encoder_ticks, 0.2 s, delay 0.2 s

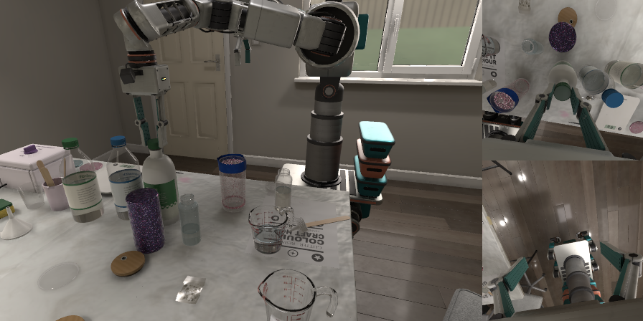R joints 115 8 -91 99 -101 108 -125, 418 26 361, 0 0 -100, 0 -100 0, 144. L joints 105 16 101 73 43 96 154, 437 749 241, 0 0 -100, 100 0 0, 35. Torso joints 296. Camera 12 1348 473, 28 -88 -39, -95 -30 -2
3355,2143,1009,3169,902,3274,628,144,3245,2231,3193,2879,2540,3146,3805,35,296

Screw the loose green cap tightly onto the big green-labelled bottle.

3355,2143,1009,3169,902,3274,628,144,3235,2231,3197,2879,2551,3140,3807,0,296
